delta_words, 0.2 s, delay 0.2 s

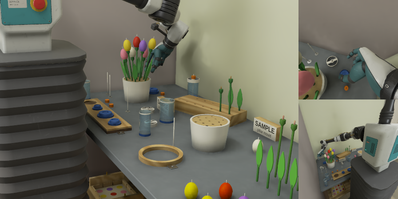R 12 421 1876, -34 90 -27, -36 14 92, 41, tips 22 6 124, 21 87 125, 5 37 68, -9 35 64, -20 35 58. Base. Camera 523, 0 29 96, 100 -1 0

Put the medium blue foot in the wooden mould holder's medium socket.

R right 18 down 45 near 14 tipaway 5 cw 10 tipleft 6 close 1t500500500i500501500m500499500r500499500l501500500 B500500500
